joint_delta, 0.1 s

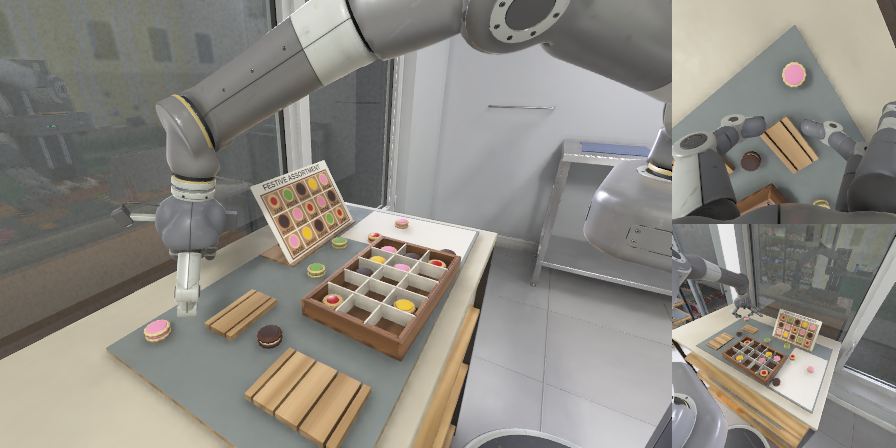R joints -63 69 -45 62 38 67 24, 615 526 88, 10 18 -98, 89 -45 0, 43, tips 0 -34 158, 30 124 157, 0 32 160, -30 125 157. Torso joints 881. Base. Camera 123 677 414, 64 -65 -41, -72 -69 -1

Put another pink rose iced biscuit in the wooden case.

R548563505361495525532499t500500500i500500500m500500500r500500500 B500500500
